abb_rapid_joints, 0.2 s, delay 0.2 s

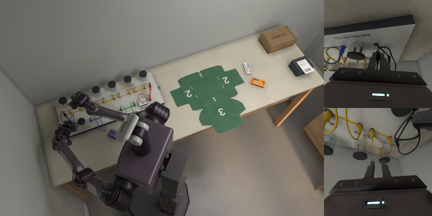R joints 25 5 -12 86 25 -71 0, 685 -240 1013, 62 -16 -77, 26 97 0, 20. L joints 50 -5 -38 40 -46 -30 22, 658 -118 930, 32 -56 -77, 87 49 1, 11. Torso joints 837. Base. Camera -183 337 2612, 18 -42 -89, -92 -38 0
T_ROB_R: MoveAbsJ [24.7,4.6,-12.3,86.0,25.5,-71.3,0.5], vmax, fine, tool0;
T_ROB_R: g_MoveTo 19.9;
T_ROB_L: MoveAbsJ [50.4,-4.8,-38.2,40.0,-46.2,-30.0,21.6], vmax, fine, tool0;
T_ROB_L: g_MoveTo 11.0;
Set_torso [837.2];
Set_base [0.0,0.0,0.0];

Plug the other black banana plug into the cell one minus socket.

T_ROB_R: MoveAbsJ [24.8,4.5,-12.3,85.9,25.4,-71.2,0.5], vmax, fine, tool0;
T_ROB_L: MoveAbsJ [47.0,-1.8,-37.9,47.8,-48.2,-32.4,24.3], vmax, fine, tool0;
T_ROB_L: g_MoveTo 0.0;
Set_base [0.1,0.0,0.0];
